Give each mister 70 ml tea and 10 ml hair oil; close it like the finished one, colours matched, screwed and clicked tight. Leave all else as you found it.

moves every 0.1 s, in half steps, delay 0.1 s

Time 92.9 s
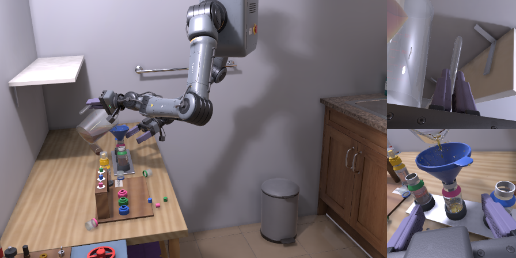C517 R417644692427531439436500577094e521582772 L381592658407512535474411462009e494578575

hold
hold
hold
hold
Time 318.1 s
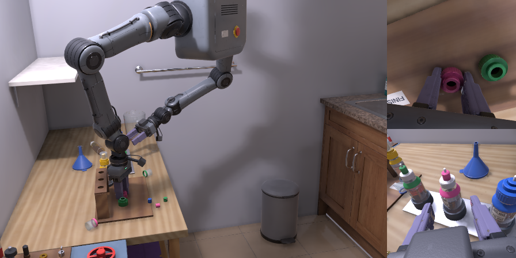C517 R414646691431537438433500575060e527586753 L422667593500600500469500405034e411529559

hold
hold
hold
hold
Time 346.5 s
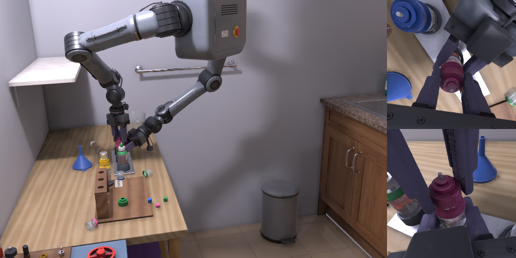C517 R403655681430537439435500576041e513587741 L405643683500600501584501445035e387528627

L503500501499562498500e498480522
L505500502499564498500
L504500500500562500500
L503500498500560500500
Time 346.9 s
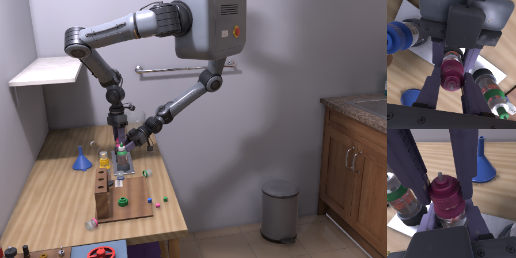C517 R403655681430537440435500576041e513587740 L405643683500600500554500416035e386524631

L502500496499564498500
L504500500499564498500
L503500498500558500500
L503500498499540498500
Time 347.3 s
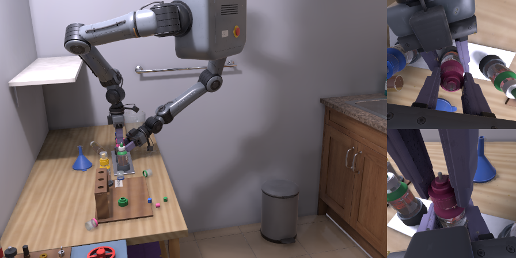C517 R403655681429537440435500576041e513587740 L405643683500600500516500401035e386521633

hold
hold
hold
hold
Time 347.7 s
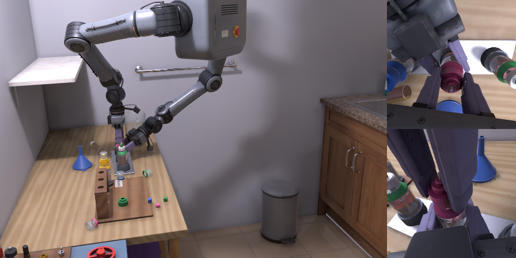C517 R403655681430537440435500576041e513587741 L405643683500600500506500400034e386521634

R500500500500496500519 L501500497500506500513
hold
hold
hold
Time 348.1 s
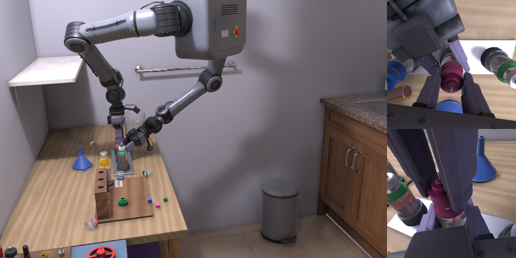C517 R403655681430537440435500576054e513587741 L406643683500600500505500400037e386521634

R501500497500496500500 L498500501
hold
R500500500
hold
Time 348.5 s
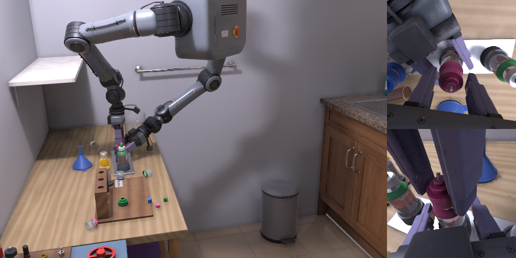C517 R403655681431538438433500575060e512586741 L405643683500600500503500400047e386521634

hold
hold
hold
hold
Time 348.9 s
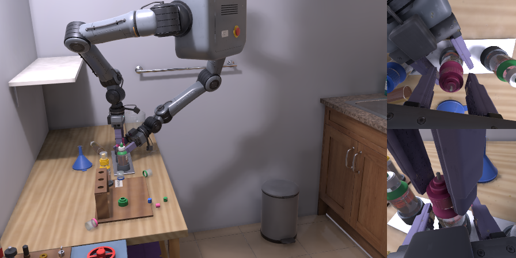C517 R403655681431537438433500574060e512586741 L405643683500600500503500400047e386521634

hold
hold
hold
hold
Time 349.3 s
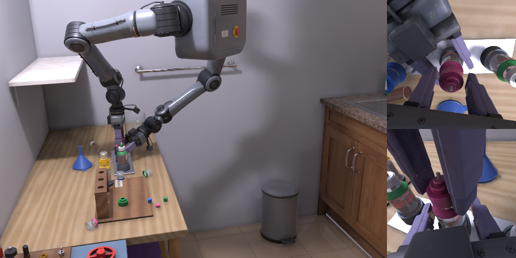C517 R403655681431537438433500574060e512586741 L405643683500600500503500400047e386521634

hold
hold
hold
hold
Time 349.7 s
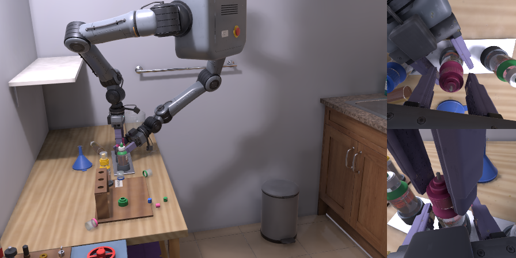C517 R403655681431537438433500574060e512586741 L405643683500600500503500400047e386521634

hold
hold
hold
hold
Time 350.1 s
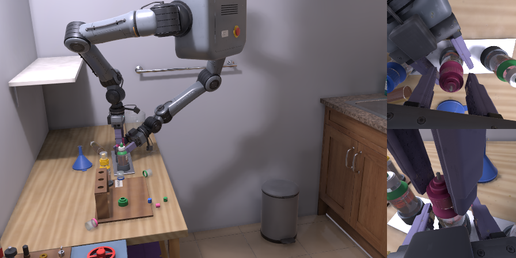C517 R403655681431537438433500574060e512586741 L405643683500600500503500400047e386521634

hold
hold
hold
hold
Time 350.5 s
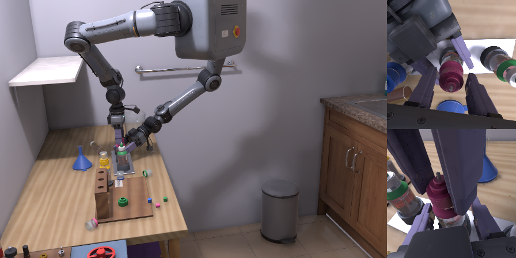C517 R403655681431537438433500574060e512586741 L405643683500600500503500400047e386521634

hold
hold
hold
hold
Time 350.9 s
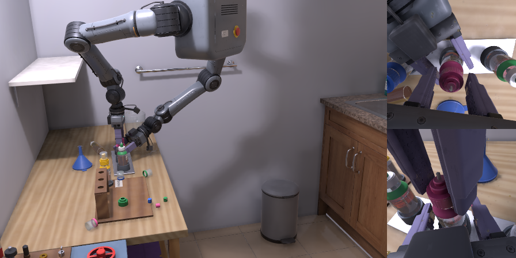C517 R403655681431537438433500574060e512586741 L405643683500600500503500400047e386521634

hold
hold
hold
hold
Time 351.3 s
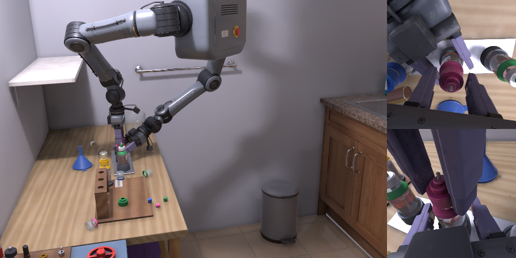C517 R403655681431537438433500574060e512586741 L405643683500600500503500400047e386521634

hold
hold
hold
hold
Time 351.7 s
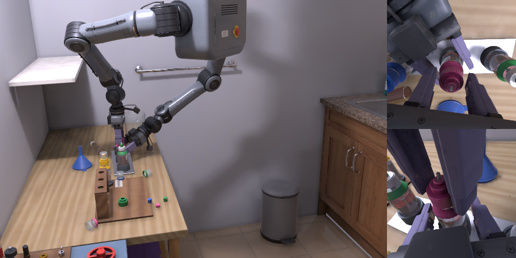C517 R403655681431537438433500574060e512586741 L405643683500600500503500400047e386521634

hold
hold
hold
hold
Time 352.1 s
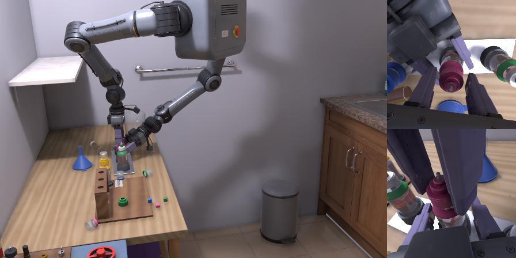C517 R403655681431537438433500574060e512586741 L405643683500600500503500400047e386521634

hold
hold
hold
hold
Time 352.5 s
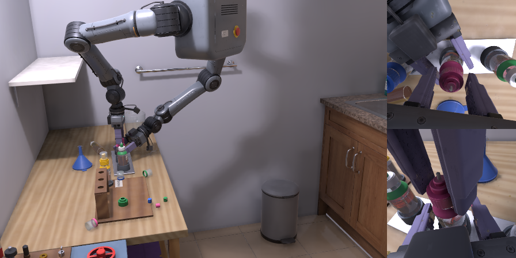C517 R403655681431537438433500574060e512586741 L405643683500600500503500400047e386521634

hold
R513490511 L500476500
R528478525 L501452497498498501500
R544472537e555498549 L501438493500488500500
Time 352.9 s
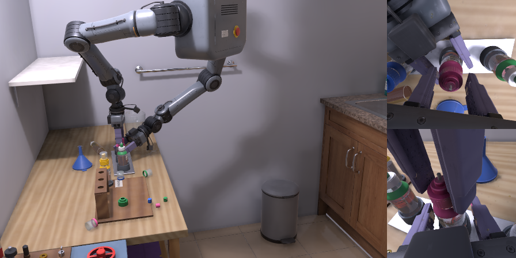C517 R404654681431537438433500574060e513586742 L406641683500600500503500400047e386519633

R556470537 L504436482500472500500
R573476519 L506450467500446500500
R583484497 L509466456500424500503
R572490461 L511474446499414498500e498494439
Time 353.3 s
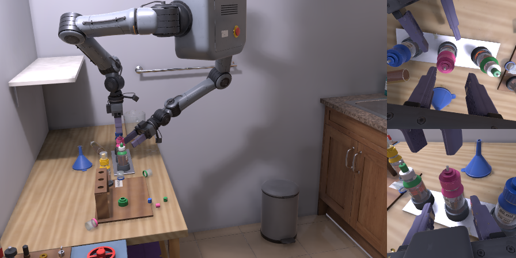C517 R419647688431538438433500574060e533586753 L406628677500600501534501406047e384512621

R547490432 L510474444499412498504
R506490416 L507478443498412501500
R474494418 L510484444498412501500
R464500440 L509488447500412500500
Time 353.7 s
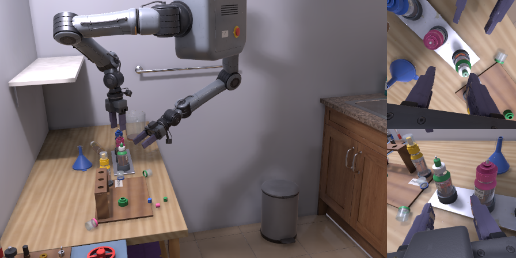C517 R426646676431538438433500574060e537588748 L408623667500600500580500441051e384511611

R470508464 L510492448500412500500e509502440
R485508486 L512500447499412498500e512504440
L510502448500412500500e516508438
R500500500 L510506448500412500500e518508439
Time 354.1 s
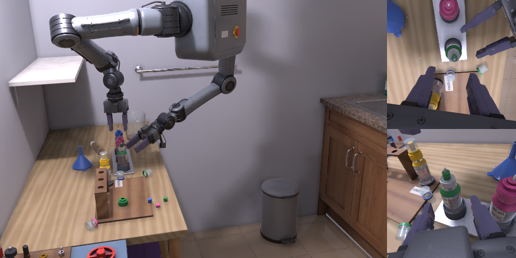C517 R420646666431537438433500574060e530590741 L410621655500600500600500504051e386513597

L511508446500412500500e524510441
L511508446499412498500e525506442
L511508446499412498500e530510439
L510510448498414501500e534520435
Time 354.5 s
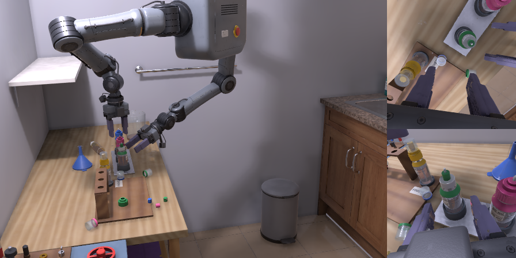C517 R420646666431537438433500574060e530590741 L413623641501600500570499572051e393515579

L509510447498414501500e539516434
L509510447500412500500e541504438
L509508447500412500500e540496445
L511510446500412500500e543494446
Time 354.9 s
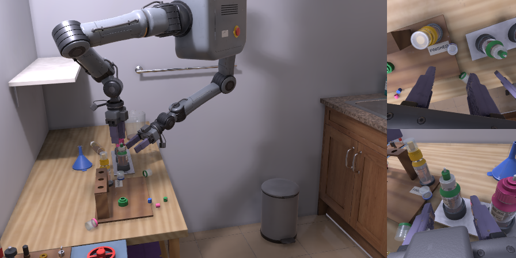C517 R420646666431537438433500574060e530590741 L415625631500600500518500598051e400517569

L511510446500412500500
L509510447500414500500
L510510448500414500500
L509512447500412500500
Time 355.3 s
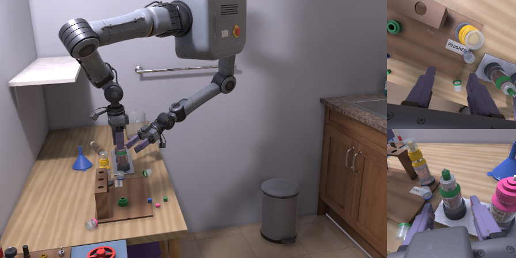C517 R420646666431537438433500574060e530590741 L417627619500600500452500588051e410515557

L509512447500414500500
L509512447500414500500
L512512447499412498500
L512512447499414498500
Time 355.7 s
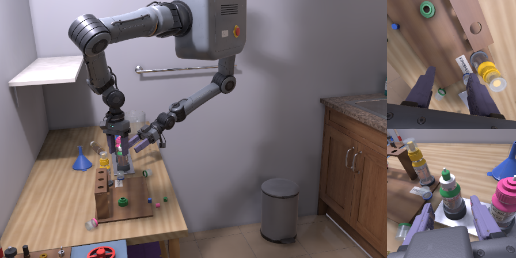C517 R420646666431537438433500574060e530590741 L419629607500600500408500539051e420512548

L509514447498414501500
L508516445498412501500
L511518446500412500500
L511520446500412500500
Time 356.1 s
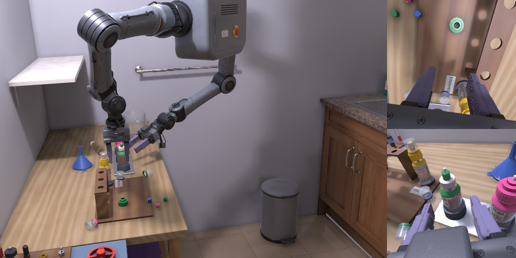C517 R420646666431537438433500574060e530590741 L421633594500600500406500465051e430508542

L509520447500414500500
L509520451500414500500e511488496
L508524454500418500500e502492499
L505538465500440500500e481506511
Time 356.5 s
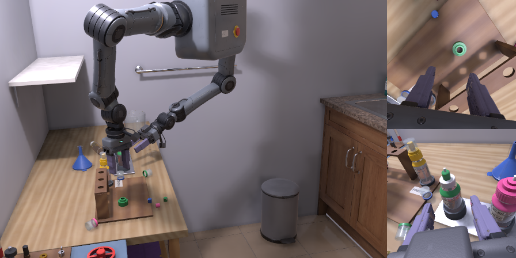C517 R420646666431537438433500574060e530590741 L423637583500600500442500419051e433505540

L505550476500466500500e462520519
L503550489500486500500e456530523
L501544497
L500526500
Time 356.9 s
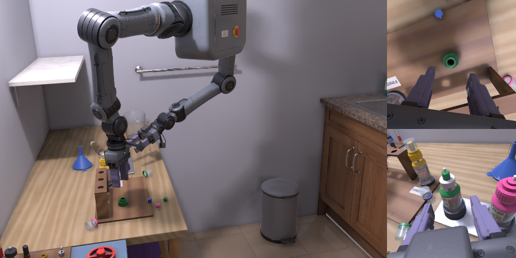C517 R420646666431538438433500574060e530590741 L424648578500600500469500405051e425511545

hold
hold
L501500502
hold
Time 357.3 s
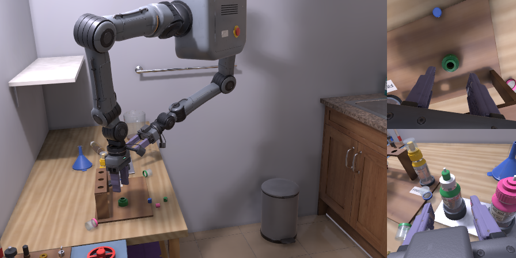C517 R420646666431537438433500574060e530590741 L424650578500600500469500405051e424511545

hold
hold
hold
hold
